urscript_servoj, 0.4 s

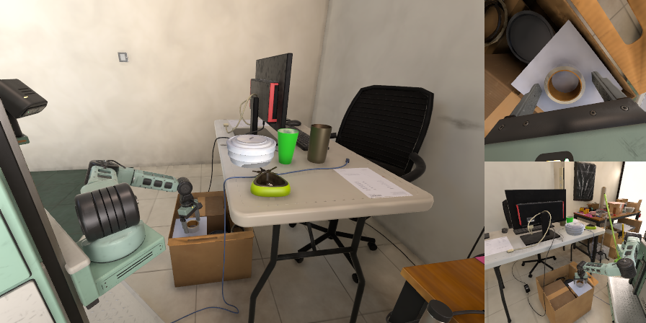R joints -76 96 -66 103 -84 -62 47, 640 79 342, 3 -14 -99, -97 -26 0, 98. Torso joints 333. Camera 48 -653 1082, 75 54 -38, 59 -81 2
servoj([-1.3235, 1.6740, -1.1473, 1.8014, -1.4720, -1.0894, 0.8178])
rq_move(29)
set_torso([0.333])

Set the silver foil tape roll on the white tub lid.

servoj([-1.3182, 1.6846, -1.1350, 1.7921, -1.4592, -1.0794, 0.8071])
rq_move(108)
